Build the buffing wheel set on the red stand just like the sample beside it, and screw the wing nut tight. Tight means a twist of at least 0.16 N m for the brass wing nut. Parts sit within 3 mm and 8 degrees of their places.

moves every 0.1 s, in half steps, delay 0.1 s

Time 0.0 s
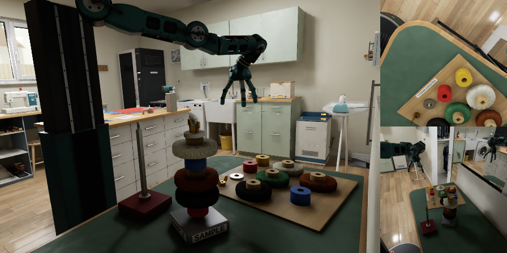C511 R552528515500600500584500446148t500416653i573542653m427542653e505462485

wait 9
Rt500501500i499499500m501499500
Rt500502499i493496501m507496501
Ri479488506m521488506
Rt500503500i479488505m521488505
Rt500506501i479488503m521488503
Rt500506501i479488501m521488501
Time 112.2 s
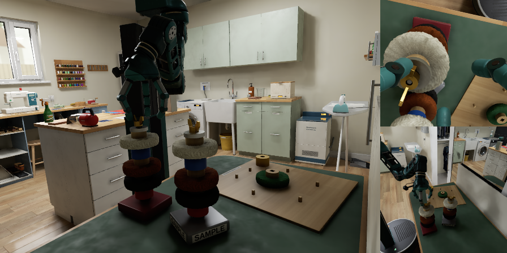C511 R469524422499600499581501559075t500452653i538522652m461522653e485505487

R548500497502496499500t500504499
R539500479500496500500t500504499
R530500467500494500500t500504499
R513500456500494500500t500503500
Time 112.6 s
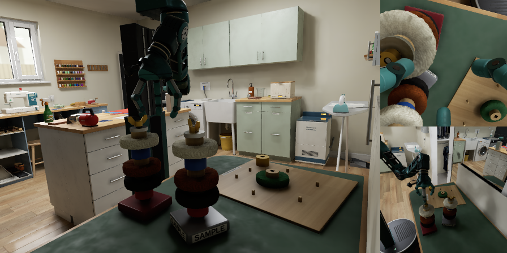C511 R476524422499600500580500560073t500455652i538522652m461522653e488504486

R495500455500494500500
R476500460
R463500471499496498500t500498500
R453502488499494498500t500496500
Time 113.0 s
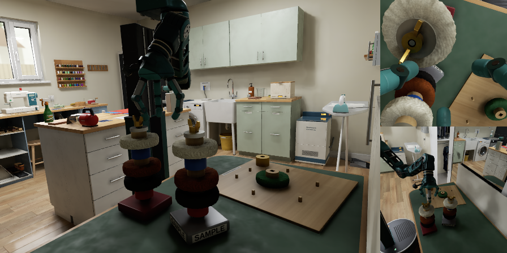C511 R477524414499600500577500563070t500460652i538522652m461522653e488499482

R448502505
R456502524498496501500t500495501
R468500538498496501500t500496501
R484500547500496500500
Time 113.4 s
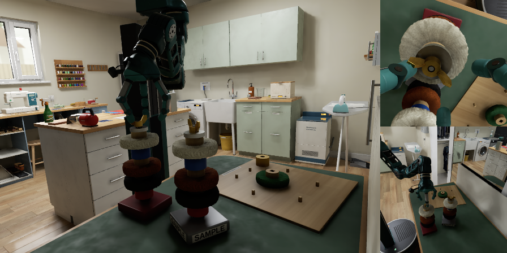C511 R468524414500600500575500566072t500456652i538522652m461522653e483499482

R502500549500496500500t500499500
R521500543502496499500
R536500533503496501500
R546500514503494501500t500503500
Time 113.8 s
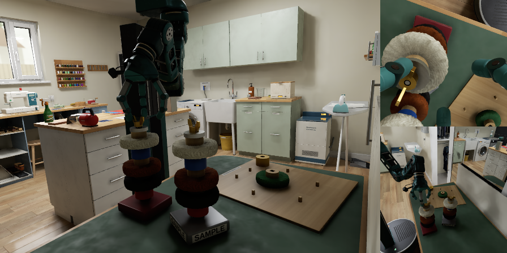C511 R468524423500600500573500568075t500452653i538522652m461522653e483507489

R547500499500494500500
R541500480t500505500
R530500467500496500500t500504499
R515500456500494500500t500503499
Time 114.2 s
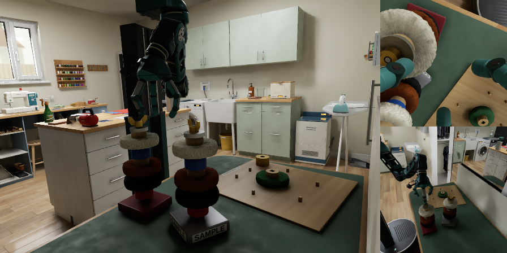C511 R475524423500600500571500570073t500454653i538522652m461522653e487506488

R497502454500494500500
R478500459500494500500
R462500469t500498501
R454500488499496498500t500497501
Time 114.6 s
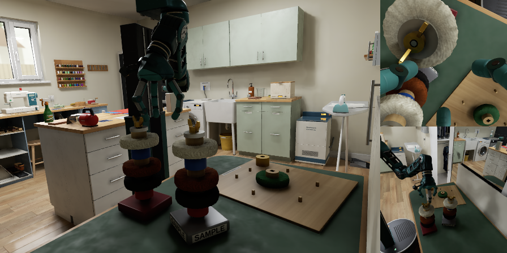C511 R476524415499600500568500573070t500459652i538522652m461522653e487501484

R450500504497496499500t500496501
R455502522498496501500t500496500
R464502535500496500500t500496500
R483500545500496500500
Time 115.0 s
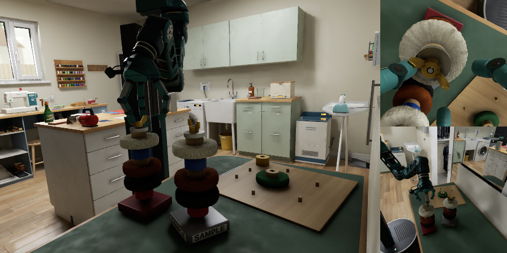C511 R467524415500600500566501575072t500456652i538522652m461522653e481502484

R500500549500496500500
R519500544500496500500
R534500534502494499500t500502500
R545500517t500503500
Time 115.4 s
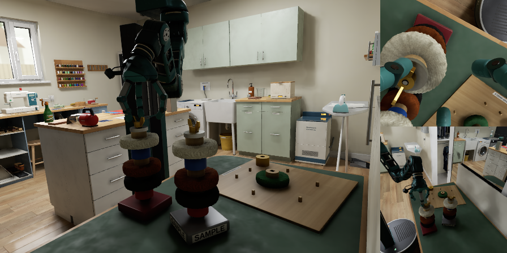C511 R466524423500600499564501577075t500452653i538522652m461522653e481507490

R548500501503496501500t500504500
R542500482500494500500t500505500
R533500468500494500500
R516500457500494500500t500503500
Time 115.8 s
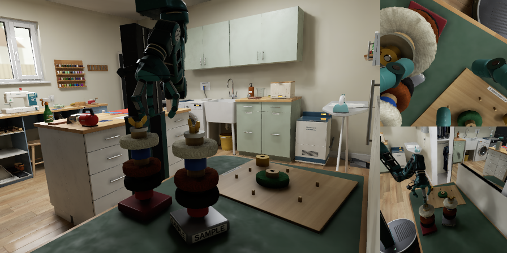C511 R474525424500600500561500579073t500455653i538522652m461522653e485508490

R499502453
R479502457500496500500
R464500469499494498500t500498500
R454500486t500496500
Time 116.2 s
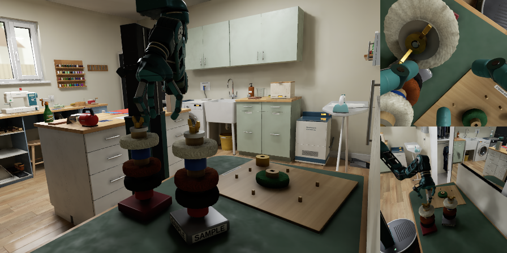C511 R475525416499600500558500581070t500459652i538522652m461522653e485503485

R452500497498496501500
R465500498t500496500
R484500491t500496500
R496500484500500500500
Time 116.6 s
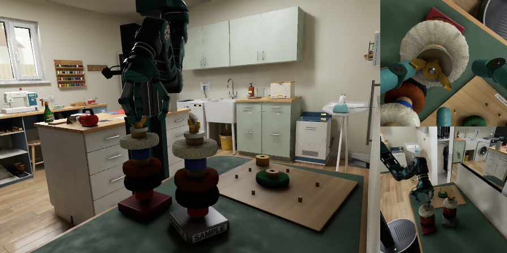C511 R467525414500600500556500583072t500456652i538522652m461522653e480502485

R500502483
R501504487t500501500
R504506494
hold
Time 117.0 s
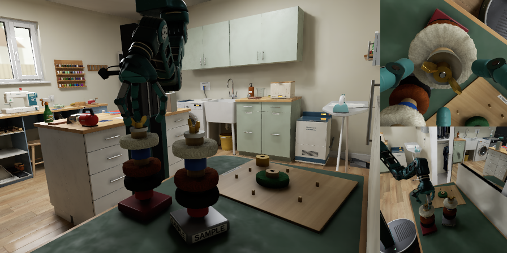C511 R466525411500600500556500583073t500454652i538522652m461522653e480500483

R504502500t500501500
hold
hold
R500504500500502500500t500503497i498499496m503498496
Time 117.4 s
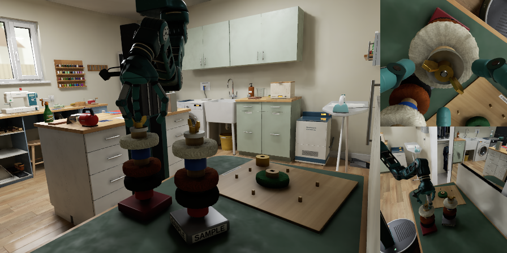C511 R467526410500600500556500583073t500455652i538522652m461522653e480500483

R500508500t500507492i493496489m507496489
R500510500500504500500t500511488i490494485m510494485
R500508500500504500500t500511487i490494488m509495488
R500508500500504500500t500510492i491495494m509495494
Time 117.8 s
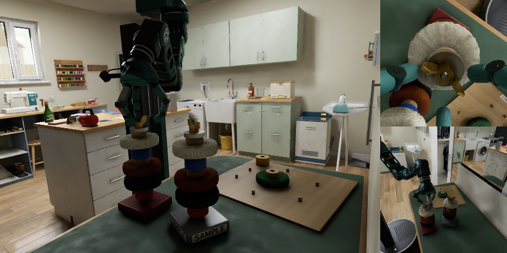C511 R467527410500600500557500582056t500463645i531518642m469518643e481500483

R500508500500504500500i497498498m503498498
R500510500500504500500i496498499m504498499
R500510500500506500500t500502500i498499500m503498500
R500506500500512500500t500494503i497498499m503498499
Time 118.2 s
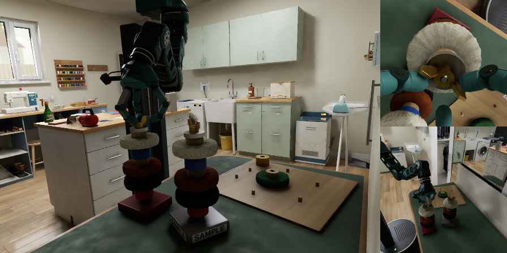C511 R467529410500600500560500580037t500473637i523513636m477514636e481501484

R500502500500518500500t500501498i493496497m507496497
R501498497500526500500t500503498i499499499m501499499
R500498496500532500500t500507496i497498498m503498498
R500498496500536500500t500502501i502501502m497502502
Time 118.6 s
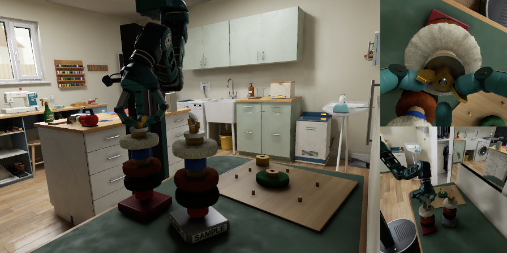C511 R466530410500600500569500573031t500473636i520511635m481511635e482500483

R500500496500536500500t500501501
R500500496500536500500
R501502497500538500500
R499500498500538500500
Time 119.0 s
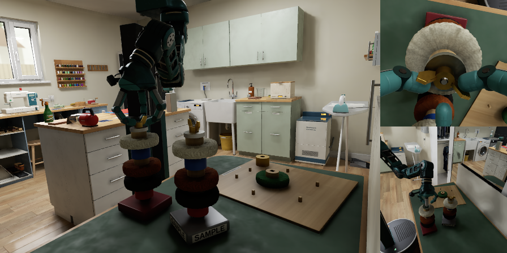C511 R466530409500600500585500553033t500476636i523513637m479512636e483496480

R499500498500538500500
R499500498500536500500i498499499
R500502500501536502500t500499501
R500500500500530500500i497498498
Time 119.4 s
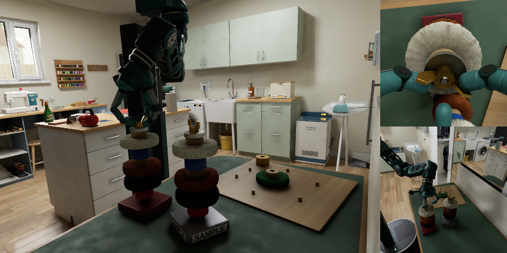C511 R466530408500600500596500530034t500476636i524514638m478512637e484491477

R501500502500524500500
R501500502i496498498
Rt500499500i495497498
hold
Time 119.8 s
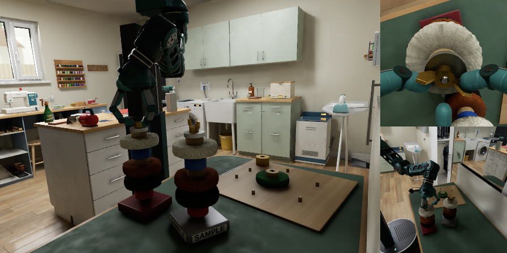C511 R465530408500600500599500515035t500476637i525514638m478512637e484488475

Ri493496497
R503502503500500500500t500495500i496498497m497502500
R504502505500488500500t500488502i501501499m492504502
R505500507500472500500t500482508i507504508m488507509
R505498507500462500500t500473516i511506515m487508515
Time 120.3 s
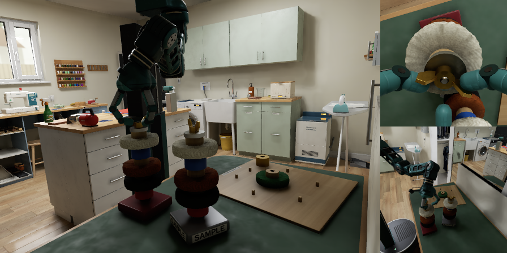C511 R466530408500600500598500518039t500472636i524514637m476514637e484489475

R501494504500464500500t500474512i518510514m488507511
R499486503500476500500t500489507i514508508m489506507
R498478501t500501501i508505502
R502462499t500505500
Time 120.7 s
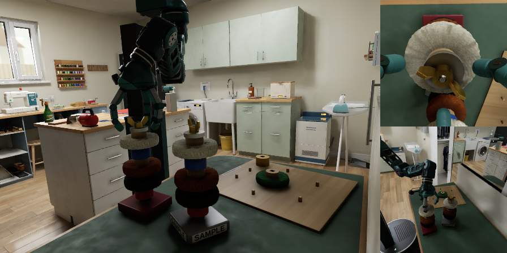C511 R466528409500600500591500541084t500443652i541524652m460523651e484493478

R509450501
R526450507
R544462515
R568476521
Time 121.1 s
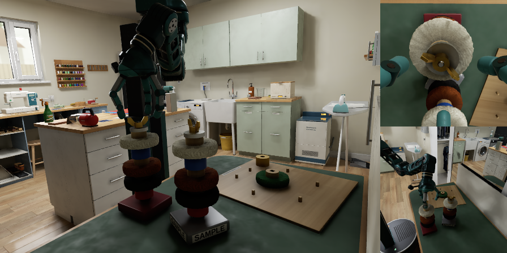C511 R468520409500600500591500541086t500448652i544526652m456525653e485490476

R580486525
R585492525
R580494523
R560496517
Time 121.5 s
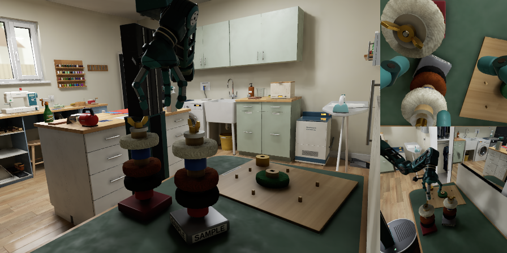C511 R483516414500600500591500541086t500448652i544526652m456525653e493492478

R539496513
R517498506
R505500502
hold
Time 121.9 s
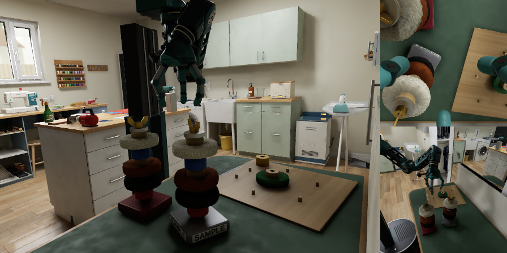C511 R493515417500600500591500541086t500448652i544526652m456525653e498493479

hold
hold
hold
hold
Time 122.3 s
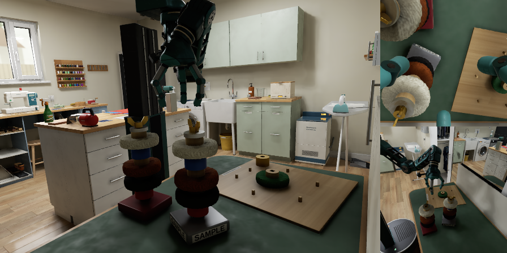C511 R493515417500600500591500541086t500448652i544526652m456525653e498493479

hold
hold
hold
hold
